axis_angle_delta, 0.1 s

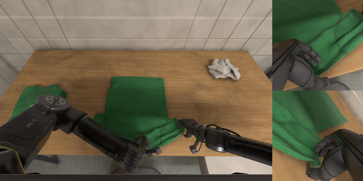R 329 -229 830, 0 1 -100, 91 41 0, 33, tips 12 16 104, 18 63 105, 3 62 105, -11 63 102, -23 65 92. L 244 -61 840, -24 -45 -86, -93 -16 33, 33, tips 13 -17 104, 18 -62 105, 3 -62 105, -11 -63 102, -23 -65 92. Base. Head 0 55. Camera 125 -2 1474, 57 0 -82, 0 -100 0

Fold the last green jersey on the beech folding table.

right position: -2.8 -1.4 -0.8; gripper: 3.8; thumb: 0.0 -0.2 0.0; index: 0.0 0.2 0.0; middle: 0.0 0.2 0.0; ring: 0.0 0.2 0.0; little: 0.0 0.2 0.0
left position: -2.6 -0.6 0.0; rotation: -0.53 0.76 -0.37 2.7; gripper: 3.7; thumb: 0.0 0.2 0.0; index: 0.0 -0.2 0.0; middle: 0.0 -0.2 0.0; ring: 0.0 -0.2 0.0; little: 0.0 -0.2 0.0
base: 0.0 0.0 0.0
